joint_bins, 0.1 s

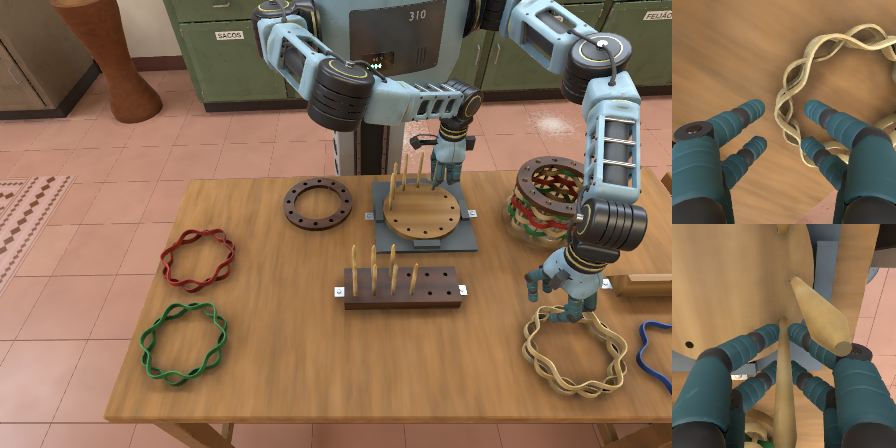R joints 93 -10 -111 106 -93 69 128, 239 101 62, 0 -1 -100, -98 21 0, 4, tips 18 -10 131, 19 10 132, -19 6 130, -19 -6 130. L joints 87 16 -107 47 -80 75 48, 611 165 77, 0 0 -100, 95 32 0, 31, tips 19 24 131, 19 -23 131, -19 -23 131, -19 23 131. Torso joints 725. Base. Camera 894 -263 742, -64 9 -76, 20 98 -5

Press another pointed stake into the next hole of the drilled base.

130 129 131 130 130 130 128 22 128 126 128 128 130 128 128 130 128 128 126 128 128 128 128 128 128 128 128 72 128 128 128 128 128 128 128 128 128 128 128 128 128 128 128 128
